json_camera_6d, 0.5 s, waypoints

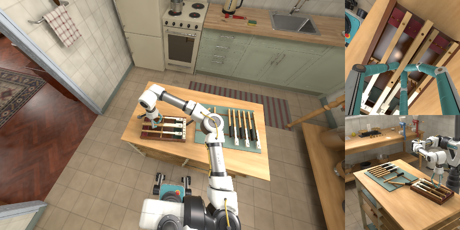R -120 69 900, 5 51 86, 8 -86 51, 6, tips 0 -13 198, 4 6 196, -4 6 197. Base. Camera 907, 0 -47 -88
{"arm": {"position": [-0.120, 0.069, 0.900], "rotation": [-0.996, -0.044, 0.082, 0.080, -0.857, 0.509], "gripper": 0.006, "thumb": [0.000, -0.013, 0.198], "index": [0.004, 0.006, 0.196], "middle": [-0.004, 0.006, 0.197]}, "base": [0.000, 0.000, 0.000]}

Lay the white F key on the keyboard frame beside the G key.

{"arm": {"position": [-0.119, 0.075, 0.911], "rotation": [-0.995, -0.056, 0.078, 0.088, -0.856, 0.510], "gripper": 0.013, "thumb": [0.000, 0.008, 0.191], "index": [-0.013, -0.007, 0.188], "middle": [0.014, -0.008, 0.187]}, "base": [0.000, 0.000, 0.000]}
